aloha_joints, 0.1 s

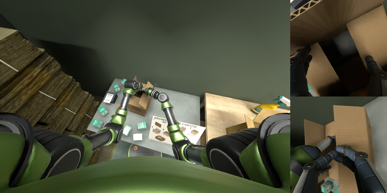R joints -14 -2 99 64 -42 95, 584 2 298, 56 36 -75, -27 -77 -57, 0, tips 0 -10 144, 12 2 146, -12 -4 141. L joints -14 13 87 18 -64 135, 604 78 239, 13 12 -98, 60 -80 -2, 126, tips 0 75 145, 12 -73 147, -12 -73 147. Torso joints 832. Base. Head 0 60. Camera 99 0 1041, 50 0 -87, 0 -100 0
[-0.248, 0.226, 1.523, 0.322, -1.125, 2.350, 1.00, 0.000, 0.075, 0.145, 0.012, -0.073, 0.147, -0.012, -0.073, 0.147, -0.241, -0.037, 1.736, 1.112, -0.741, 1.651, 0.00, 0.000, -0.010, 0.144, 0.012, 0.002, 0.146, -0.012, -0.004, 0.141, 0.832, 0.000, 0.000, 0.000, 0.002, 1.046]

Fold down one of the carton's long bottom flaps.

[-0.210, 0.253, 1.646, 0.329, -1.280, 2.362, 0.99, 0.000, 0.069, 0.146, 0.012, -0.069, 0.147, -0.012, -0.069, 0.147, -0.254, -0.029, 1.706, 1.120, -0.725, 1.633, 0.00, 0.000, -0.010, 0.144, 0.012, 0.002, 0.146, -0.012, 0.006, 0.145, 0.832, 0.000, 0.000, 0.000, 0.002, 1.045]
